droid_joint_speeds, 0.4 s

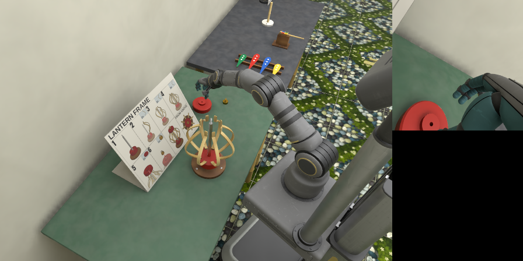R joints 1 54 -15 72 40 14 -29, 678 -104 102, 10 -1 -99, 97 -20 10, 51, tips 13 7 104, 20 71 105, 5 71 105. Torso joints 583. Base. Camera -57 639 1066, 46 -44 -77, -69 -72 0

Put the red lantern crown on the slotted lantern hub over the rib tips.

[0.20, 0.33, 0.13, -0.52, -0.13, 0.43, -0.26, 0.36, 0.000, 0.000, 0.000, 0.000, 0.000, 0.000, 0.000, 0.000, 0.000, 0.000, 0.000, 0.000, 0.000]
